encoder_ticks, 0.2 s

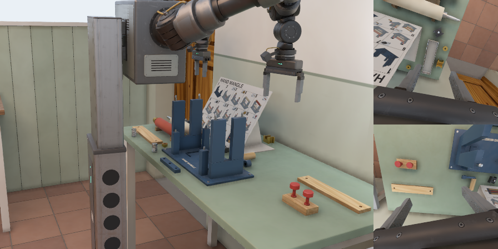R joints 127 48 -126 129 -69 14 141, 417 -330 321, 0 0 -100, -43 90 0, 110. L joints 123 62 -134 103 -72 11 138, 459 499 269, 0 0 -100, -19 98 0, 62. Torso joints 842. Base. Camera -334 -1467 582, 33 90 -27, 94 -34 3
3495,2594,611,3520,1260,2205,3648,110,3446,2758,520,3219,1223,2174,3613,62,842,0,0,2048

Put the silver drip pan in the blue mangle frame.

3494,2593,611,3519,1260,2205,3648,110,3361,2758,549,3204,1261,2135,3611,62,842,0,0,2048
